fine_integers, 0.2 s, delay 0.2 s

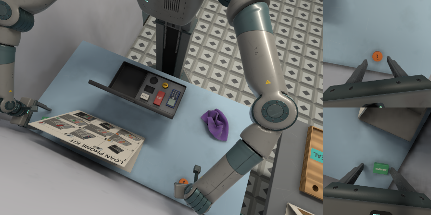R 731 -431 23, 0 0 -100, 97 25 0, 102. L 733 391 73, 0 1 -100, -34 94 1, 74. Base. Camera 684 223 903, -30 -10 -95, -40 92 3
73083,-43087,2294,-19256,-24768,27,10185,73283,39065,7292,5473,-30925,-83,7428,0,0,0

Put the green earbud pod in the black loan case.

73124,-43090,2152,-19362,-24688,22,6185,73285,39074,7294,5474,-30922,-90,7428,-1,0,-5
